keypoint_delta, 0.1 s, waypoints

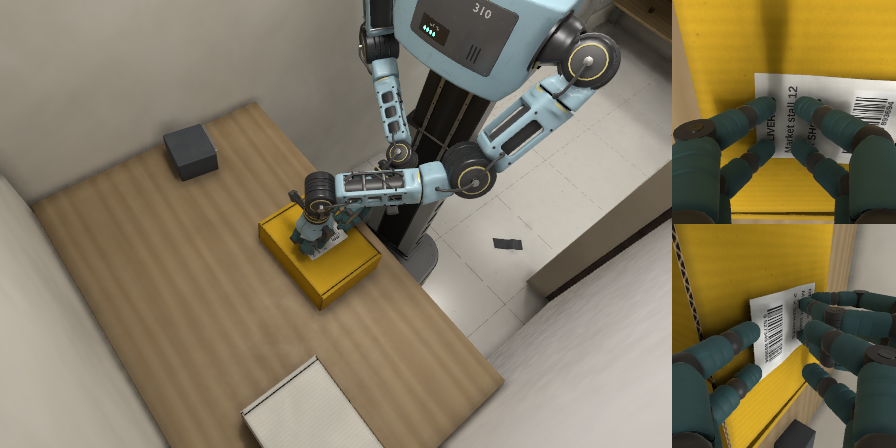R 134 1011 600, -63 57 -53, -44 -82 -37, 30, tips 18 -24 131, 19 22 131, -19 22 131, -19 -25 130. L 65 1029 542, -1 100 -1, 76 1 65, 12, tips 19 14 131, 19 -13 131, -19 -15 131, -19 13 131. Base. Camera 1129, 11 86 50, 99 -12 0

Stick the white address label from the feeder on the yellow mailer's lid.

R498500498503505504499498500t500500500i500502500m500502500r500501500 L500507498505499504496499497t500499500i500494502m500494502r500501501 B500500500
